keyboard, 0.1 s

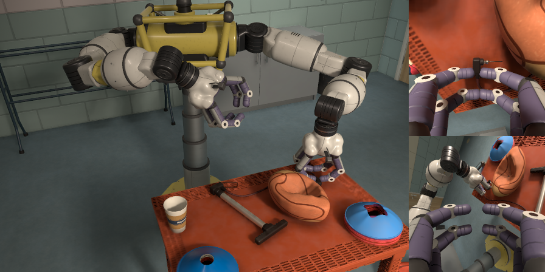R 111 576 1173, 72 65 23, -42 68 -61, 26, tips 29 -26 211, 29 26 211, -29 26 211, -29 -26 211. L 427 901 1194, 0 99 12, -100 -1 7, 10, tips 30 18 211, 29 -17 211, -29 -1 207, -29 17 208. Camera 1639, -2 50 87, 100 4 0

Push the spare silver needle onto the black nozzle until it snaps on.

L> f5 x10
